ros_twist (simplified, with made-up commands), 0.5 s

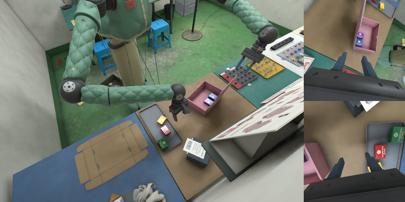R 763 -293 106, 18 -2 -98, -12 -99 0, 64. L 893 150 236, -11 -49 -86, -99 5 10, 46. Base. Camera 990 -685 905, -45 37 -81, 73 68 -9

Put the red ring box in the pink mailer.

right_twist: {linear: {x: -0.062, y: -0.187, z: -0.045}, angular: {x: 0.00, y: 0.01, z: -0.12}}
right_gripper: {position: 0.064}
left_twist: {linear: {x: 0.000, y: -0.001, z: 0.000}, angular: {x: 0.00, y: 0.00, z: 0.00}}
left_gripper: {position: 0.046}
cmd_vel: {linear: {x: 0.000, y: 0.000}, angular: {z: 0.000}}
